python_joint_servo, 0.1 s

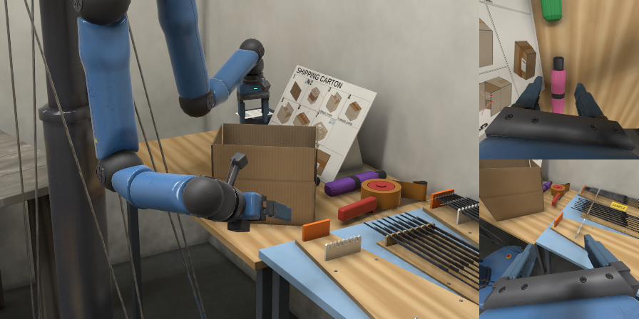R joints 38 0 105 65 -111 79, 430 -254 190, 33 82 -48, 94 -23 25, 94. L joints 74 9 103 1 -110 46, 198 610 125, 3 3 -100, -87 -49 -4, 64. Torso joints 711. Base. Camera 739 -1631 821, -24 91 -34, 97 25 0
right.servo_j([0.672, 0.000, 1.826, 1.129, -1.945, 1.382])
right.gripper.move(0.094)
left.servo_j([1.290, 0.161, 1.795, 0.018, -1.919, 0.805])
left.gripper.move(0.064)
torso.move(0.711)
base.move(0.000, 0.000, 0.000)

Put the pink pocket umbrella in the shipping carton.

left.servo_j([1.347, 0.259, 1.621, 0.001, -1.869, 0.871])
